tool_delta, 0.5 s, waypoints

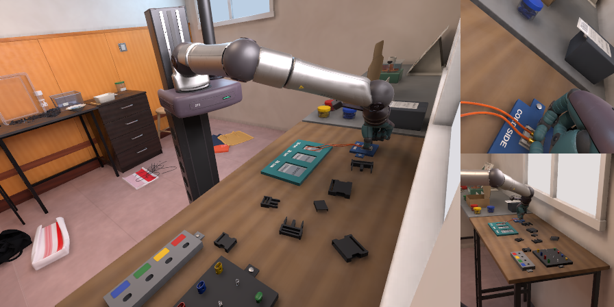R 412 394 688, -1 100 0, 64 0 77, 0, tips 18 36 106, 19 52 107, 7 45 63, -10 42 56, -22 42 51. Base. Camera 404, -6 46 89, 99 13 0

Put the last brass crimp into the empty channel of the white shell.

R500500502500500501504t500497500i499505500m500500500r500499501l501499501 B500500500
